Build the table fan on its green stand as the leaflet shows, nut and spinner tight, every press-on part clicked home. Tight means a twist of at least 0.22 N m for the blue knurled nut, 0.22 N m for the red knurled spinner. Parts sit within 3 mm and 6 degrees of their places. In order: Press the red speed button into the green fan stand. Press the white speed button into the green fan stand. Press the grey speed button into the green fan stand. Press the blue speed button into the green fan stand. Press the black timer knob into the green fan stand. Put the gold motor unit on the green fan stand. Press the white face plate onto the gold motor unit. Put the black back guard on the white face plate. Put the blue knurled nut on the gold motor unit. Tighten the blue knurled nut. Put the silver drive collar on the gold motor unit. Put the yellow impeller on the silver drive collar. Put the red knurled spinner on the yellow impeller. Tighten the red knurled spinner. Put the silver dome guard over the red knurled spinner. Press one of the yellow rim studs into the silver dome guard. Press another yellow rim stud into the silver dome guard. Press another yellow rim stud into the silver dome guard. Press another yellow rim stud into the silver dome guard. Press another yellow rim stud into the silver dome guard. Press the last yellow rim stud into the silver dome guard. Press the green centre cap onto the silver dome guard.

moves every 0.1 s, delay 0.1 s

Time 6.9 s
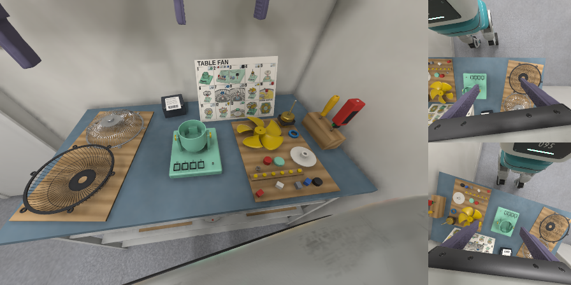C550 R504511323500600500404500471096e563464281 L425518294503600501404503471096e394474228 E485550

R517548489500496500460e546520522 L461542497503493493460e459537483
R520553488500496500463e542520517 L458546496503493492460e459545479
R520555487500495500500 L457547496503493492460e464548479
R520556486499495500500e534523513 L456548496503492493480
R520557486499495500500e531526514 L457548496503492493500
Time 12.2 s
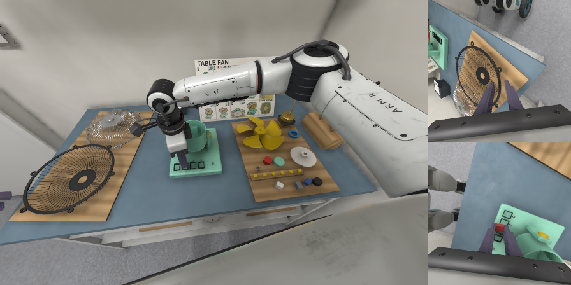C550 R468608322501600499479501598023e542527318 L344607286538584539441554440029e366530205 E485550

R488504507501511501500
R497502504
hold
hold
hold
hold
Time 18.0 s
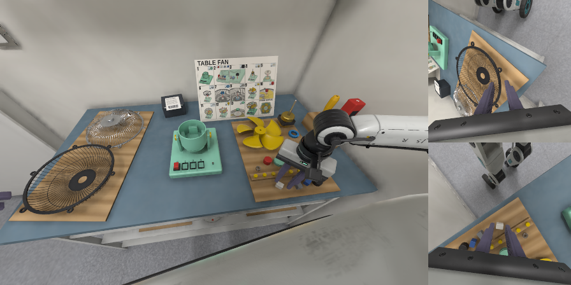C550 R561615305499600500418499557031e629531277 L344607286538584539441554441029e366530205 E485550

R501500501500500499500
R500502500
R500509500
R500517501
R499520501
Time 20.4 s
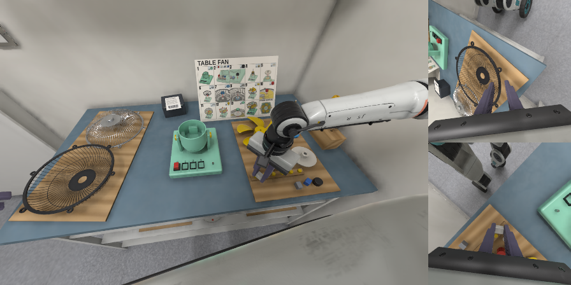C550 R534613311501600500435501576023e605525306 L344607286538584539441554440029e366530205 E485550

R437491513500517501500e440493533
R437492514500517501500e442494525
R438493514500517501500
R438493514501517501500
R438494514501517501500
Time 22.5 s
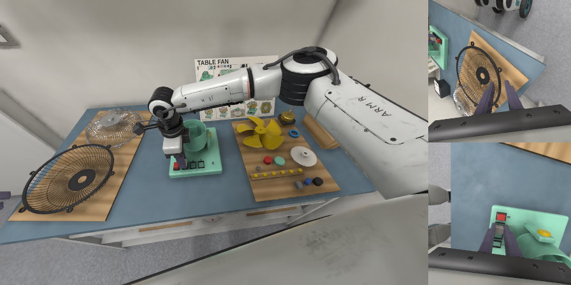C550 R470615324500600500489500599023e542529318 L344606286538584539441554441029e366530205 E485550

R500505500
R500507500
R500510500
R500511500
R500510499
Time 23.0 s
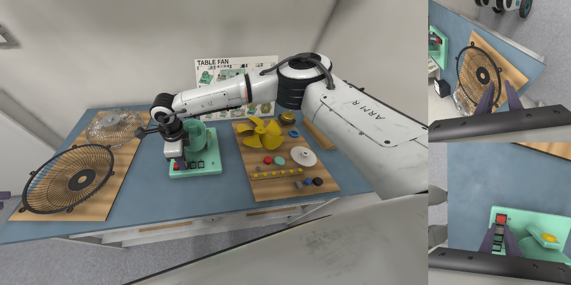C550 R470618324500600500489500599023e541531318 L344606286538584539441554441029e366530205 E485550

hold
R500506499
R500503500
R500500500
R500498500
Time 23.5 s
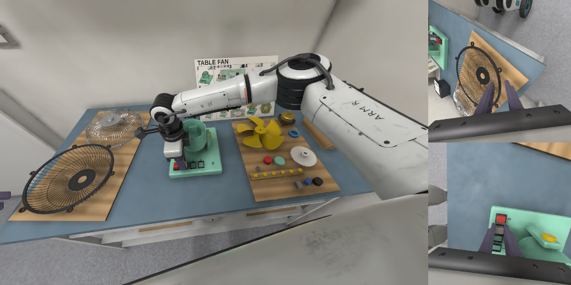C550 R470618324500600500489500599023e542531318 L344606286538584539441554441029e366530205 E485550

hold
hold
R500498500500500500510
R500498500500500500508
hold
hold
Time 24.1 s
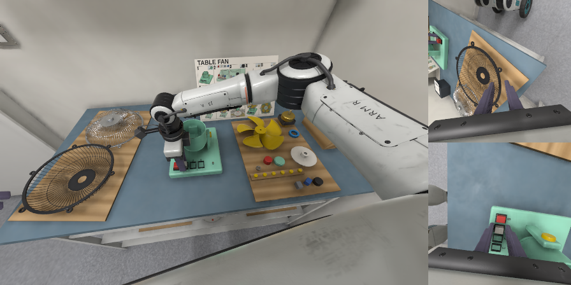C550 R470618324500600500488500599033e542530318 L344606286538584539441554441029e366530205 E485550

hold
hold
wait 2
R506489498
R515480497500500500509
R535482495e536483505
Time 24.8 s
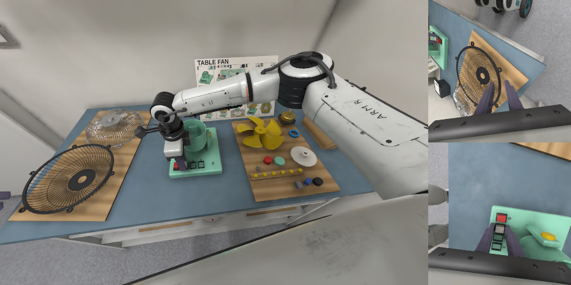C550 R471616324500600500488500599031e543529319 L344606286538584539441554440029e366530205 E485550

R555490491e553484504
R564496490e561489500
R566500489e563495495
R566501489e562497489
R567504488e562499483
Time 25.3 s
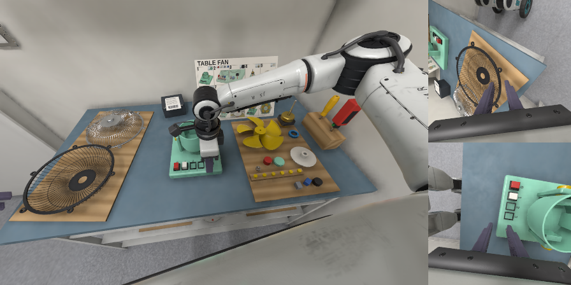C550 R499611319499600501488499599040e572523319 L344607286538584539441554441029e366530205 E485550

R567504488e563501476
R567504489e562502469
R566505489499499499500
R566505489
R567505489
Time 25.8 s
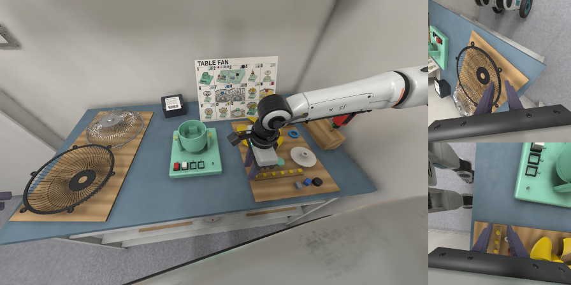C550 R539613313499600500488499599040e614525298 L344607286538584539441555441029e366530205 E485550

R567504489
R565504489
R561505490
R549504492
R534503494
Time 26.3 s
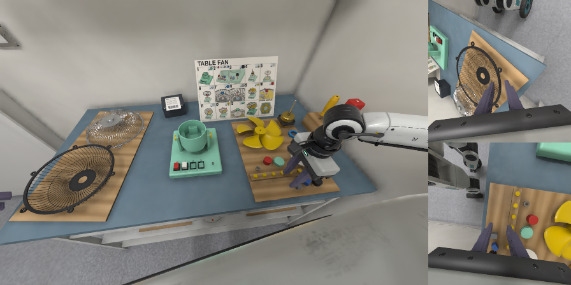C550 R573615307499600500488500599040e635534263 L344607286538584539441555441029e366530206 E485550

R518502497e503506483
Re500505496
hold
hold
R500509500500499500500
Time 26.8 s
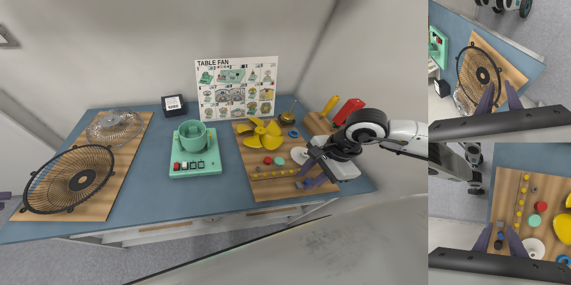C550 R579616306500600500488500599040e636536258 L344607286538584539441554441029e366530205 E485550

R500518501
R500521501
R499518500
R500510500
R500503500
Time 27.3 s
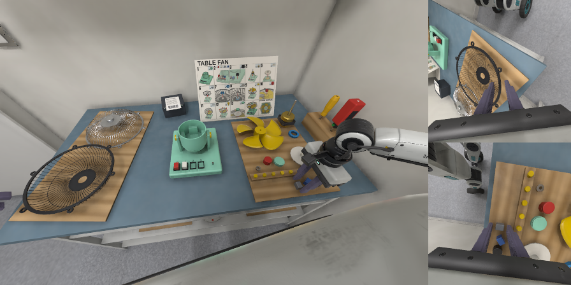C550 R579624306500600500487500599040e635535261 L344607286538584539441554440029e366530205 E485550

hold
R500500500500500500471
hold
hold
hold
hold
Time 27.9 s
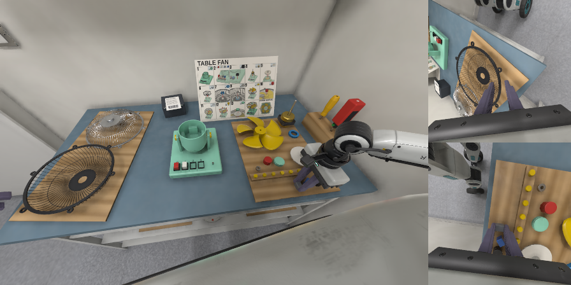C550 R579625306500600500487500599023e635535261 L344607286538584539441554441029e366530205 E485550

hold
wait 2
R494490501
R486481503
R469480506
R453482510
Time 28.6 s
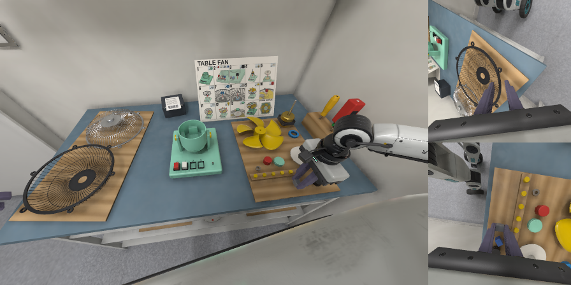C550 R575619307500600500487500599023e635534263 L344607286538584539441554441029e366530206 E485550

R444485512
R441489511
R441491511500501501500
R440492512
R440492512e446488545
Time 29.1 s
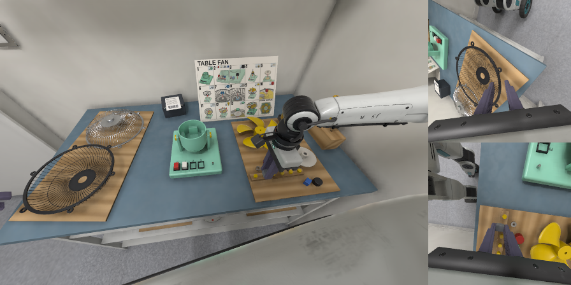C550 R544612313501600500488500599023e617526295 L344607286538584539441554440029e366530205 E485550

R440493512e444490538
R440493512e443493531
R440494511500501501500
R441494512
R441495512
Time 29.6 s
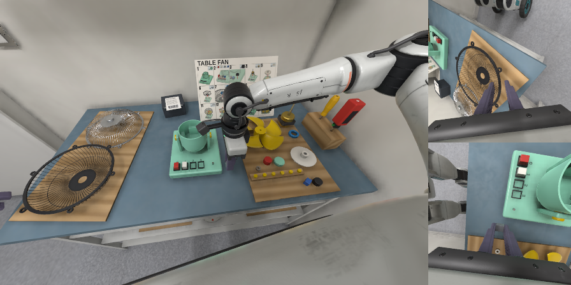C550 R507608320501600499489501599023e579521317 L344607286538584539441554440029e366530205 E485550

R442496512501500501500
R447499511
R461502509
R476505506
R489504504
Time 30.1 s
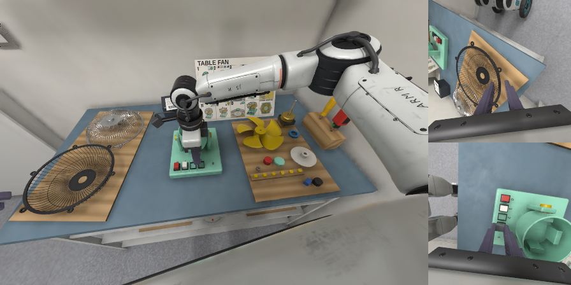C550 R483608324501600499489501599023e557523320 L344607286538584539441554440029e366530205 E485550

hold
hold
R501500501500501500500
hold
R500500500
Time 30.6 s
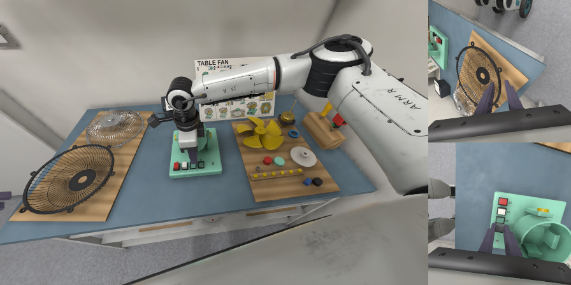C550 R481609325500600500490500599023e554524320 L344607286538584539441554441029e366530205 E485550

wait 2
R498508500
R496515499
R495517499500499500500
R496515500e494505500
R498510500
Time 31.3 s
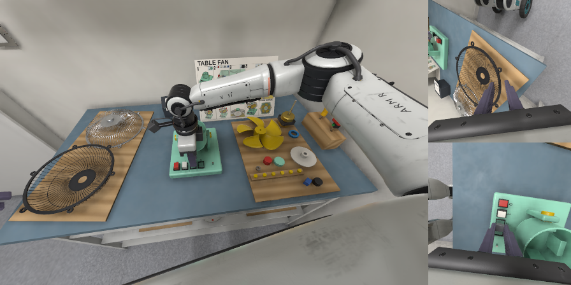C550 R480615325500600500489500599023e551528320 L344607286538584539441554441029e366530205 E485550

R499506500
R500505500
R500506500
R500509500
R500511500
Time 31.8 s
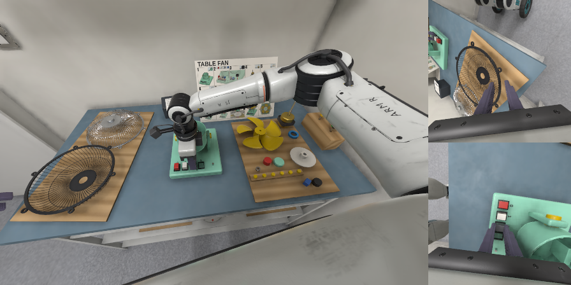C550 R479619325500600500489500599023e551530320 L344608286538584539441554441029e366530206 E485550

R500510499
hold
R500506499
R500503499
R500500499
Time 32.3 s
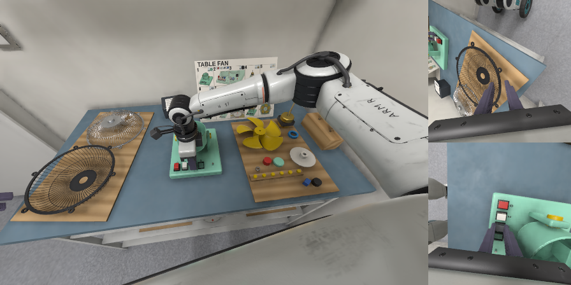C550 R479620325500600500489500599023e551530320 L344608286538584539441554441029e366530206 E485550

R500498499
hold
hold
R500500500500500500500
hold
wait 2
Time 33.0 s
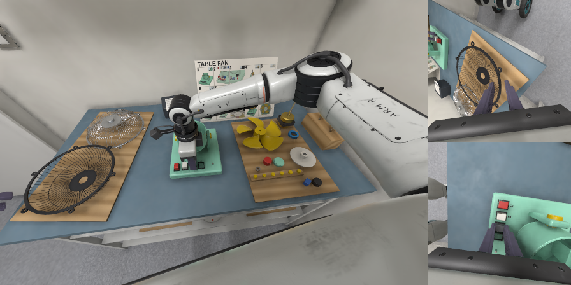C550 R479620325500600500489500599023e551530320 L344608286538584539441554441029e366530206 E485550

R500500500500500500510
R500500500500500500508
hold
hold
hold
hold
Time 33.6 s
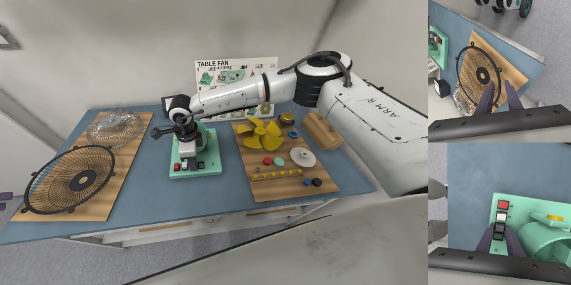C550 R479620325500600500489500599031e551530320 L344608286538584539441554441029e366530206 E485550

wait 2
R506488499500499500500
R515478497500497501494
R535481494500494502500
R554490492499491502500
R563495491499489502500
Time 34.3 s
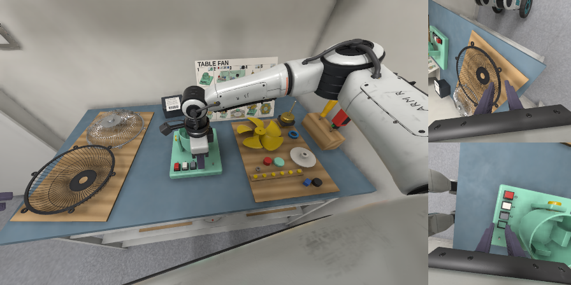C550 R494612323497600500480499598024e569525320 L344608286538584539441554441029e366530206 E485550

R566499489498489502500
R566502489498489502500
R566503490498488502500e565501469
R566504490498488502500
R566504489498488502500
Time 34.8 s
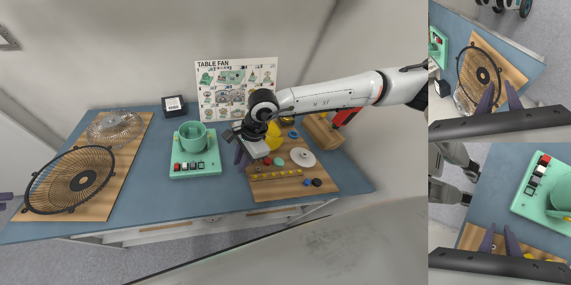C550 R526613318492600497461499592025e599526309 L344608286538584539441554441029e366530206 E485550

R566504489498488501500
R566504490498489501500
R566505490498489501500
R566505489498488501500
R565504490498488501500
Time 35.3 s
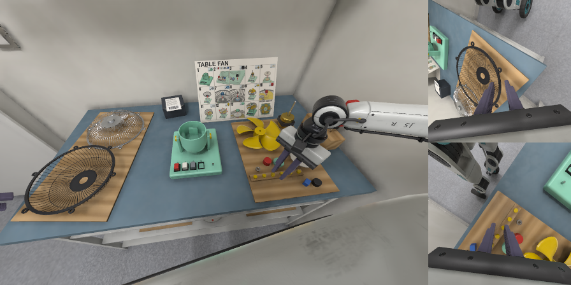C550 R562615312489599493442499581025e628531279 L344608286538584539441554441029e366530206 E485550

R561504491498490501500e514511449
R548504492498492501500
R533503495498494500500
R518501498
hold
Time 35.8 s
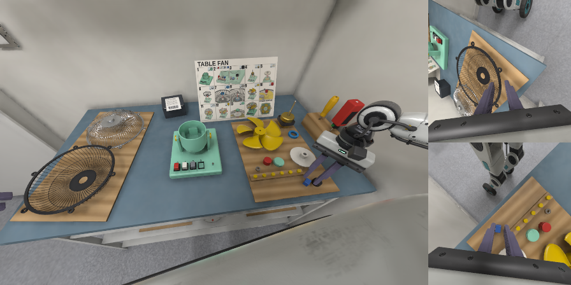C550 R588616308487598488430500571025e636535254 L344607286538584539441554441029e366530206 E485550

hold
hold
R499509500
R499518500
R500521501
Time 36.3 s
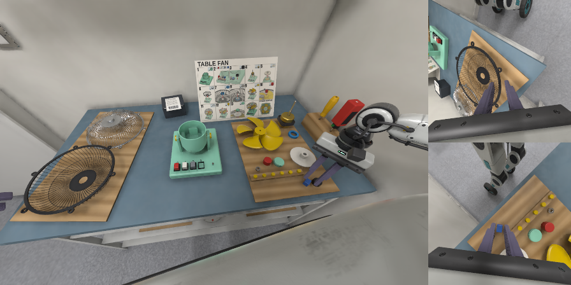C550 R588619308488598488430500571025e636535255 L344608286538584539441554441029e366530206 E485550

R500519501
R499511500
R500503500
hold
R500500500500500500483
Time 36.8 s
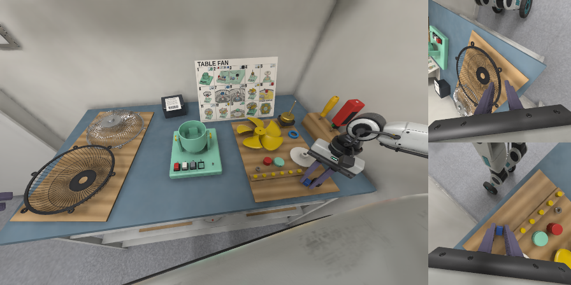C550 R588625309488599488430500572025e636534258 L344608286538584539441554441029e366530206 E485550

R500500500
hold
hold
hold
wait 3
R494490501500498500500
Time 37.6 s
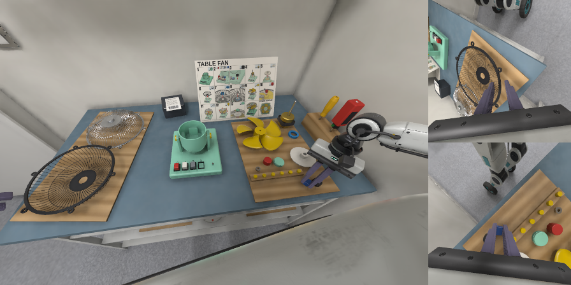C550 R588625309488598488430500571017e636534258 L344608286538584539441554441029e366530206 E485550

R485481503500496500500
R468479506500492500500
R451482508500487500500
R442486510500485500500
R440489511500485501500e472487559 Le500501500
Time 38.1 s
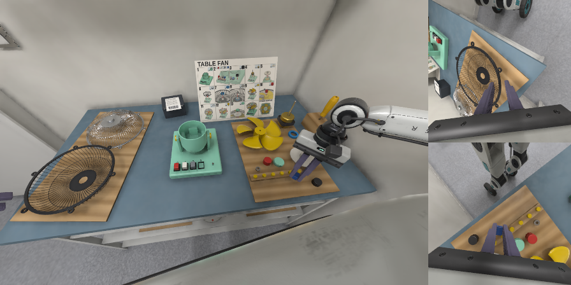C550 R568615312491599486418501557017e630532275 L344608286538584539441554440029e366530206 E485550

R439491510499485501500e466485558
R439491511500484501500e459487555
R439492511500484501500e452490551
R439493511500485501500
R439494510501485501500
